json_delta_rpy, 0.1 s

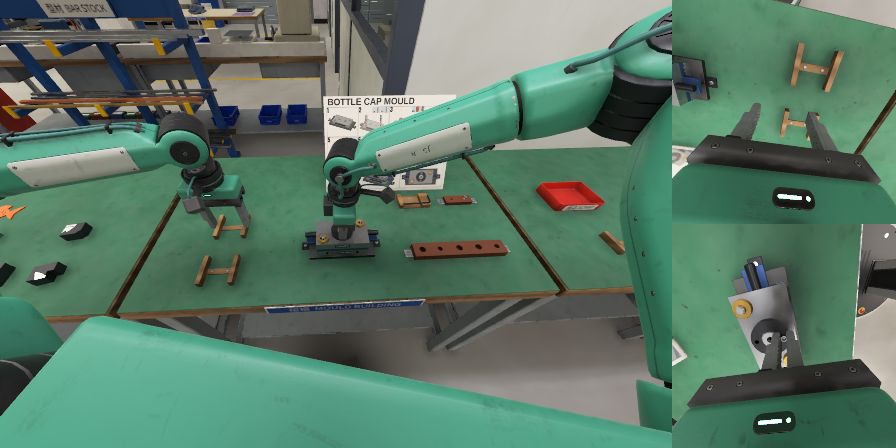R 482 59 90, -1 0 -100, -99 -17 1, 8. L 429 327 137, -1 0 -100, -22 98 1, 67. Camera 131 16 545, 63 11 -77, 17 -98 0

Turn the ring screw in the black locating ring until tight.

{"right": {"grip": 0.19}}
